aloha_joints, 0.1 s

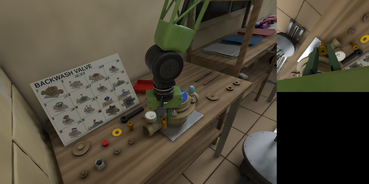R joints -13 58 100 0 22 -79, 863 183 114, -1 0 -100, 100 4 -1, 26. Torso joints 861. Base. Camera 911 567 529, 7 -82 -57, -99 -1 -11
[-0.225, 1.015, 1.745, -0.005, 0.387, -1.379, 0.25, 0.861, 0.000, 0.000, 0.000]

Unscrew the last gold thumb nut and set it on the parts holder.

[-0.237, 1.049, 1.694, 0.001, 0.404, -1.023, 0.18, 0.861, 0.000, 0.000, 0.000]
